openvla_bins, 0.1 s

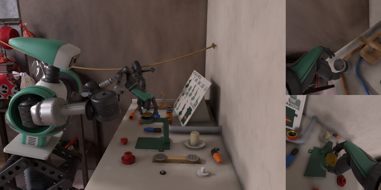R 22 87 1263, 6 96 27, 92 5 -39, 48, tips 15 15 124, 24 78 125, 6 78 125, -10 41 59, -22 40 54. L -3 -25 1835, 4 96 26, -14 27 -95, 62, tips 15 -8 125, 23 -85 125, 6 -86 125, -10 -40 66, -21 -39 60. Base. Camera 1368, -3 -96 -27

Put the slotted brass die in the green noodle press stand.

128 129 128 128 128 128 88 127 126 128 128 129 128 128 130 129 128 128 128 128 128 128 128 128 128 128 128 128 166 128 128 128 128 128 128 128 128 128 128 128 128 128 128 128 128 128 128
